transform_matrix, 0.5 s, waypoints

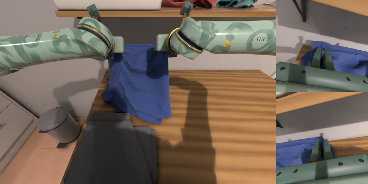R 670 -105 1048, 92 9 -39, 10 -99 0, 10. L 667 103 1040, 92 0 -40, 0 -100 0, 10. Base. Head 0 45. Camera 228 0 1205, 71 0 -71, 0 -100 0
right matrix: 0.384 0.103 0.918 0.670 0.039 -0.995 0.095 -0.105 0.923 0.000 -0.386 1.048; gripper: 0.010
left matrix: 0.402 -0.002 0.916 0.667 -0.004 -1.000 -0.001 0.103 0.916 -0.003 -0.402 1.040; gripper: 0.010
base: 0.000 0.000 0.000
head: -0.001 0.782

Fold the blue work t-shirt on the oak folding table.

right matrix: 0.383 0.101 0.918 0.660 0.039 -0.995 0.093 -0.105 0.923 0.000 -0.385 1.056; gripper: 0.006
left matrix: 0.415 0.004 0.910 0.659 -0.002 -1.000 0.005 0.103 0.910 -0.004 -0.415 1.048; gripper: 0.005
head: -0.013 0.774
